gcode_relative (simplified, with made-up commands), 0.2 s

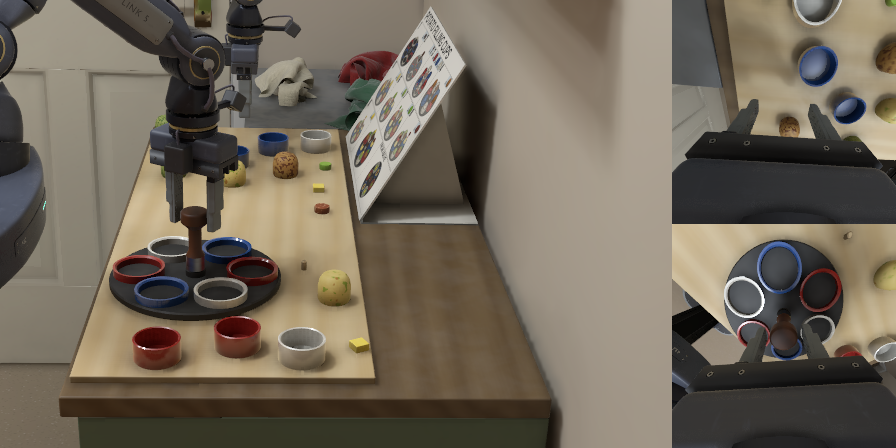R 428 -158 107, 0 0 -100, 86 -52 0, 50. L 480 436 85, 0 0 -100, -1 -100 0, 72. Base. Camera 532 -1518 682, 6 92 -39, 100 -5 3

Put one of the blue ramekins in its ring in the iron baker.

T1 G91 G1 X0.2 Y-0.2 Z-0.5 A0.0 B0.0 C23.5 S50.5
